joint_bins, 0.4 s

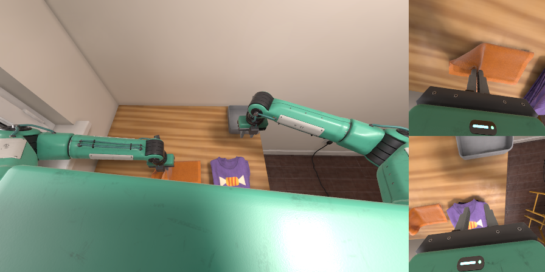R joints 57 38 -82 106 -118 85 59, 512 -149 220, 0 0 -100, 13 -99 0, 34. L joints 46 51 -98 117 43 -68 85, 357 223 97, 1 0 -100, 13 -99 0, 4. Torso joints 883. Base. Head 6 60. Camera 122 7 857, 50 5 -87, 10 -99 0

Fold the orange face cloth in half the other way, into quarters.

128 128 128 128 128 128 128 79 128 128 128 128 128 128 128 0 128 128 128 128 128 128
